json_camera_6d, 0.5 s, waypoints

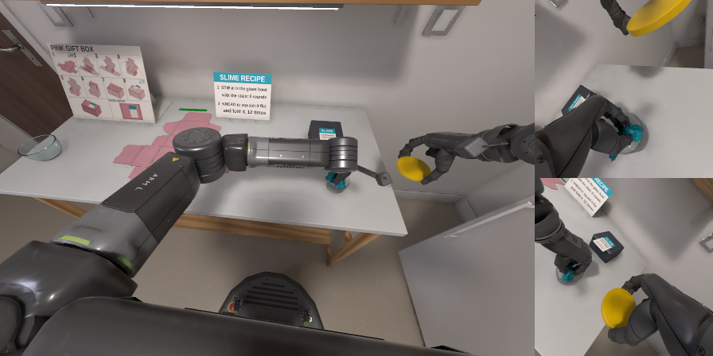R 393 -28 471, 1 58 81, -14 -80 58, 73, tips 16 6 124, 24 93 125, 6 93 125, -10 43 56, -22 42 51. L 238 4 596, 1 58 81, -60 65 -46, 5, tips 15 -34 125, 24 -54 126, 6 -54 125, -10 -40 65, -22 -39 58. Base. Head 7 50. Camera 1332, -1 -58 -81
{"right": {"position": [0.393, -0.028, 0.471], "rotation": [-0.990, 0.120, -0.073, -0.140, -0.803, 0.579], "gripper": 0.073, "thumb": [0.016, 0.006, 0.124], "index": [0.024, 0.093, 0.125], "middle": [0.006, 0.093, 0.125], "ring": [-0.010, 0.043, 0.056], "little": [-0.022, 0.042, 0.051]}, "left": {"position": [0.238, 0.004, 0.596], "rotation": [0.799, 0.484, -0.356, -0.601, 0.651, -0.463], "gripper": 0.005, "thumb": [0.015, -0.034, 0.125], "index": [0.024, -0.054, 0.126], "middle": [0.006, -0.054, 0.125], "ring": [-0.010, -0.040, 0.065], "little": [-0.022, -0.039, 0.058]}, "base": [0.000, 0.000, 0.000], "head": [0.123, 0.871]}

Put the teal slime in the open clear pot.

{"right": {"position": [0.392, -0.027, 0.470], "rotation": [-0.990, 0.120, -0.074, -0.140, -0.800, 0.583], "gripper": 0.058, "thumb": [0.018, 0.044, 0.117], "index": [0.022, 0.070, 0.125], "middle": [0.006, 0.075, 0.123], "ring": [-0.010, 0.043, 0.056], "little": [-0.022, 0.042, 0.051]}, "left": {"position": [0.236, 0.018, 0.612], "rotation": [0.800, 0.484, -0.356, -0.601, 0.652, -0.463], "gripper": 0.000, "thumb": [0.015, -0.037, 0.124], "index": [0.023, -0.053, 0.125], "middle": [0.007, -0.054, 0.125], "ring": [-0.010, -0.040, 0.064], "little": [-0.021, -0.040, 0.058]}, "base": [0.000, -0.001, 0.000], "head": [0.123, 0.871]}
